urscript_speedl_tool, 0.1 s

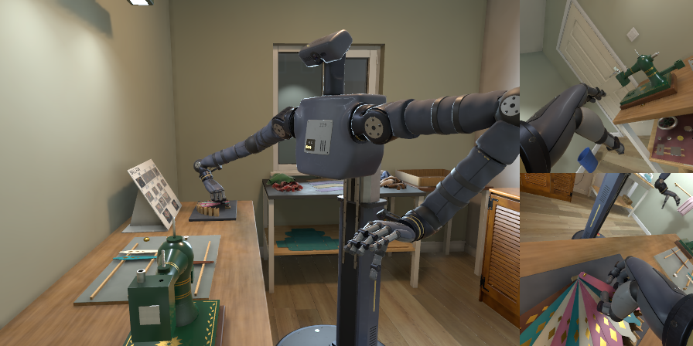R -207 416 1630, 9 99 7, 67 -1 -74, 8, tips 18 30 107, 18 61 109, 6 44 70, -10 40 62, -21 40 56. L 222 307 685, -60 70 -39, 58 72 39, 96, tips 15 12 123, 21 -106 124, 4 -106 125, -13 -107 122, -28 -104 102. Base. Camera 459, 0 16 99, 100 1 0

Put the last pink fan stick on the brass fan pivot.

speedl(in_tool([-0.003, 0.000, 0.016, -0.01, -0.04, 0.00]), a=5) # right
rq_move(241) # right
set_thumb([0.000, 0.000, 0.000]) # right
set_index([0.000, 0.000, 0.000]) # right
set_middle([0.000, 0.000, 0.000]) # right
set_ring([0.000, 0.000, 0.000]) # right
set_little([0.000, 0.000, 0.000]) # right
speedl(in_tool([0.000, 0.000, 0.000, 0.00, 0.00, 0.00]), a=5) # left
rq_move(0) # left
set_thumb([0.000, 0.000, 0.000]) # left
set_index([0.000, 0.000, 0.000]) # left
set_middle([0.000, 0.000, 0.000]) # left
set_ring([0.000, 0.000, 0.000]) # left
set_little([0.000, 0.000, 0.000]) # left
set_base([0.000, 0.000, 0.00])
